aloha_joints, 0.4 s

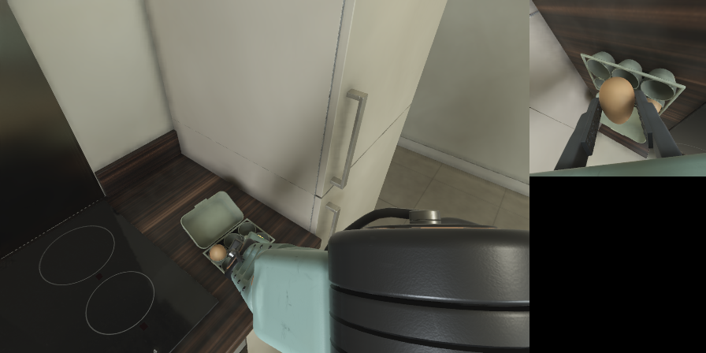R joints -13 64 -40 111 -57 8 86, 499 -313 76, 4 -67 -74, 56 63 -54, 40. Torso joints 335. Camera 496 119 705, -7 -73 -68, -100 9 0
[-0.235, 1.124, -0.701, 1.940, -1.002, 0.133, 1.498, 0.50, 0.335]

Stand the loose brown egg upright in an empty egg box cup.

[-0.414, 1.435, -1.043, 2.080, -0.497, -0.550, 1.676, 0.49, 0.334]
